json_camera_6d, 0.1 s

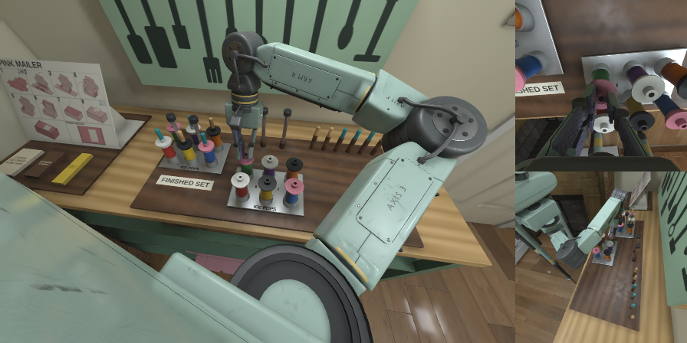R -37 -58 511, -4 74 67, 97 18 -14, 16. Base. Head 26 52. Camera 514, 0 -62 -79
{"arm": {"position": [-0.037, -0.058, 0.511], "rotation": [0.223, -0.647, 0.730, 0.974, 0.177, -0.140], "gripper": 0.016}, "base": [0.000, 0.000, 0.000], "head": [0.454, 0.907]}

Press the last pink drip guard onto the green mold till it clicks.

{"arm": {"position": [-0.036, -0.053, 0.512], "rotation": [0.226, -0.724, 0.652, 0.974, 0.179, -0.139], "gripper": 0.000}, "base": [0.000, 0.000, 0.000], "head": [0.453, 0.907]}
